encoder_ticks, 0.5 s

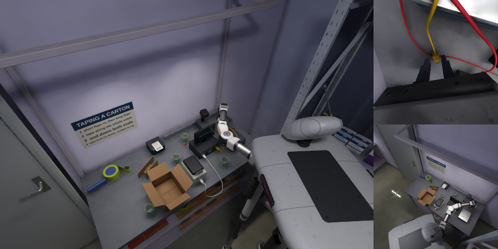R joints -46 87 90 60 94 86 108, 881 189 45, 4 1 -100, -85 52 -3, 27. Torso joints 634. Base. Camera -391 537 1253, 74 -2 -68, -4 -100 -1
1519,3040,3069,2730,3114,3032,3274,27,634,0,0,2048

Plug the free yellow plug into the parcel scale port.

1547,3021,3085,2676,3112,3036,3334,27,634,0,0,2048
